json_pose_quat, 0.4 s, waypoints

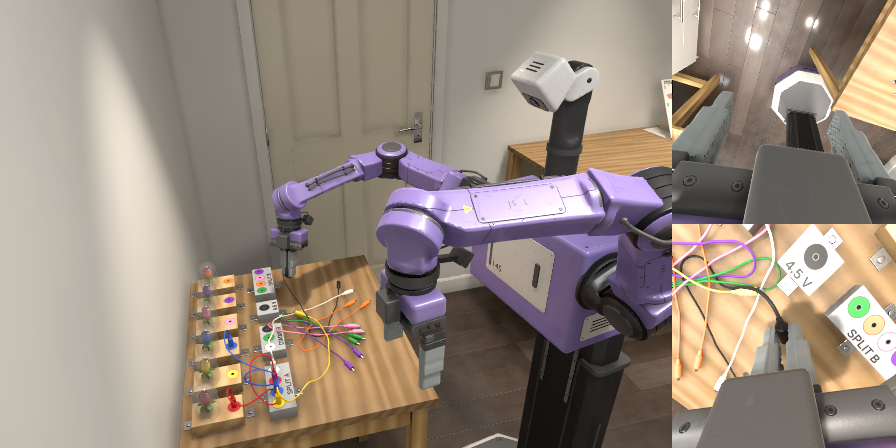R 535 -433 116, 17 18 -97, 73 -69 0, 10. L 531 249 382, 0 0 -100, 0 -100 0, 94. Base. Camera 798 718 882, -30 -83 -47, -93 36 -6
{"right": {"position": [0.535, -0.433, 0.116], "rotation": [0.051, -0.911, -0.393, -0.113], "gripper": 0.010}, "left": {"position": [0.531, 0.249, 0.382], "rotation": [0.000, 1.000, -0.001, 0.001], "gripper": 0.094}, "base": [0.000, 0.000, 0.000]}

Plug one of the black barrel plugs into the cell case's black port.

{"right": {"position": [0.608, -0.423, 0.081], "rotation": [0.101, -0.895, -0.340, -0.272], "gripper": 0.000}}
